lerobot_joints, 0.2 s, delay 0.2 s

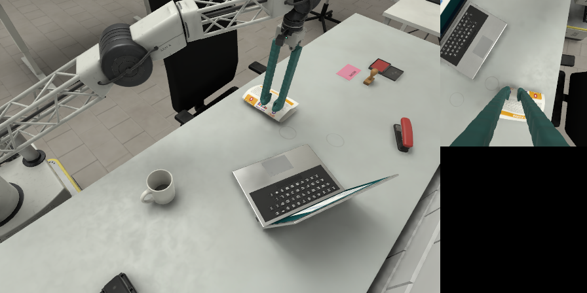R joints -64 59 23 0 98 150, 561 1012 837, 0 -1 -100, -100 -7 0, 28. Torso joints 184. Camera 943 306 1535, -41 45 -79, 70 71 4
{"j1.pos": -63.8, "j2.pos": 58.9, "j3.pos": 23.1, "j4.pos": -0.2, "j5.pos": 98.4, "j6.pos": 150.0, "grip.pos": 15, "t1.pos": 184.4}

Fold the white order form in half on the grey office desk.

{"j1.pos": -66.2, "j2.pos": 52.1, "j3.pos": 38.6, "j4.pos": 0.2, "j5.pos": 89.3, "j6.pos": 154.3, "grip.pos": 15, "t1.pos": 184.6}
